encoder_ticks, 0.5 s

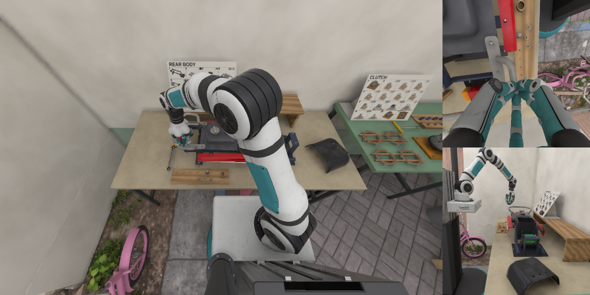R joints -42 30 94 5 61 -81, 450 382 275, -12 0 -99, -51 86 6, 7, tips 0 -12 146, 12 -4 146, 7 10 146, -6 9 146, -11 -3 146. Torso joints 713. Base. Head 0 57. Camera 12 189 906, 54 0 -84, 0 -100 0
1568,2394,3122,2109,2737,1122,7,0,-12,146,12,-4,146,7,10,146,-6,9,146,-11,-3,146,713,0,0,2048,2049,2697

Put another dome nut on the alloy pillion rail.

1609,2465,3022,2128,2795,576,0,0,-1,140,-3,1,137,-1,-6,135,2,-1,139,0,1,139,713,0,0,2048,2049,2697
